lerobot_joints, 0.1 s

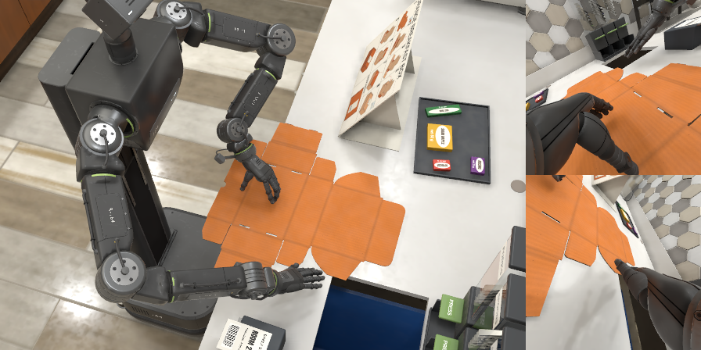R joints 64 61 -90 91 84 -28 -29, 545 -279 929, 16 -9 -98, 62 79 2, 23, tips 47 87 62, 22 118 85, 3 128 86, -15 123 81, -33 101 74. L joints 64 31 -111 125 5 -68 112, 371 -17 928, 1 -32 -95, -98 18 -7, 81, tips 13 10 103, 18 -89 104, 3 -90 106, -11 -90 102, -24 -88 86. Torso joints 838. Base. Camera 698 -845 2323, -20 53 -83, 95 30 -3
{"right_j1.pos": 63.6, "right_j2.pos": 61.3, "right_j3.pos": -89.6, "right_j4.pos": 91.2, "right_j5.pos": 84.3, "right_j6.pos": -28.4, "right_j7.pos": -28.6, "right_grip.pos": 29, "right_thumb_x.pos": 47.0, "right_thumb_y.pos": 87.3, "right_thumb_z.pos": 62.4, "right_index_x.pos": 22.1, "right_index_y.pos": 117.8, "right_index_z.pos": 84.9, "right_middle_x.pos": 3.4, "right_middle_y.pos": 128.5, "right_middle_z.pos": 85.6, "right_ring_x.pos": -14.9, "right_ring_y.pos": 122.5, "right_ring_z.pos": 81.3, "right_little_x.pos": -33.0, "right_little_y.pos": 101.5, "right_little_z.pos": 73.9, "left_j1.pos": 63.9, "left_j2.pos": 31.2, "left_j3.pos": -110.9, "left_j4.pos": 125.2, "left_j5.pos": 5.2, "left_j6.pos": -68.4, "left_j7.pos": 112.4, "left_grip.pos": 100, "left_thumb_x.pos": 12.6, "left_thumb_y.pos": 10.5, "left_thumb_z.pos": 103.3, "left_index_x.pos": 17.7, "left_index_y.pos": -89.3, "left_index_z.pos": 104.2, "left_middle_x.pos": 3.4, "left_middle_y.pos": -90.0, "left_middle_z.pos": 105.6, "left_ring_x.pos": -10.5, "left_ring_y.pos": -90.1, "left_ring_z.pos": 102.1, "left_little_x.pos": -23.7, "left_little_y.pos": -87.9, "left_little_z.pos": 85.7, "t1.pos": 838.0, "forward.pos": 0.0, "left.pos": 0.0, "turn_left.pos": 0.0}

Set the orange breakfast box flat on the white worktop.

{"right_j1.pos": 60.1, "right_j2.pos": 56.2, "right_j3.pos": -83.7, "right_j4.pos": 78.1, "right_j5.pos": 105.9, "right_j6.pos": -32.9, "right_j7.pos": -64.7, "right_grip.pos": 29, "right_thumb_x.pos": 46.2, "right_thumb_y.pos": 87.1, "right_thumb_z.pos": 62.0, "right_index_x.pos": 22.4, "right_index_y.pos": 120.2, "right_index_z.pos": 81.6, "right_middle_x.pos": 3.4, "right_middle_y.pos": 129.3, "right_middle_z.pos": 85.1, "right_ring_x.pos": -15.0, "right_ring_y.pos": 123.7, "right_ring_z.pos": 80.4, "right_little_x.pos": -33.4, "right_little_y.pos": 102.5, "right_little_z.pos": 72.2, "left_j1.pos": 59.6, "left_j2.pos": 28.2, "left_j3.pos": -111.7, "left_j4.pos": 121.1, "left_j5.pos": -1.3, "left_j6.pos": -67.7, "left_j7.pos": 115.1, "left_grip.pos": 100, "left_thumb_x.pos": 12.7, "left_thumb_y.pos": 10.3, "left_thumb_z.pos": 103.3, "left_index_x.pos": 17.7, "left_index_y.pos": -89.0, "left_index_z.pos": 104.3, "left_middle_x.pos": 3.4, "left_middle_y.pos": -89.5, "left_middle_z.pos": 105.9, "left_ring_x.pos": -10.5, "left_ring_y.pos": -90.1, "left_ring_z.pos": 102.1, "left_little_x.pos": -23.7, "left_little_y.pos": -87.9, "left_little_z.pos": 85.7, "t1.pos": 838.8, "forward.pos": -0.1, "left.pos": -0.2, "turn_left.pos": 0.0}
